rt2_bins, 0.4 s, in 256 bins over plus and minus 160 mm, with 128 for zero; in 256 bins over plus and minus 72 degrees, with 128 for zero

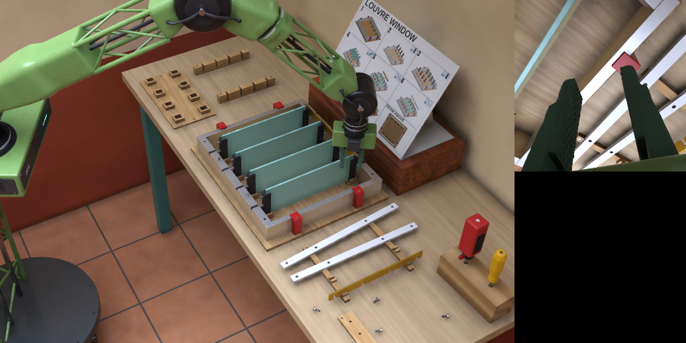R 1037 1 124, 0 0 -100, 99 -11 0, 36. Base. Camera 809 -1462 1493, -1 73 -69, 100 1 -1

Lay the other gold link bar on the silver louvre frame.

0 145 38 128 128 128 90 167 128 128 128
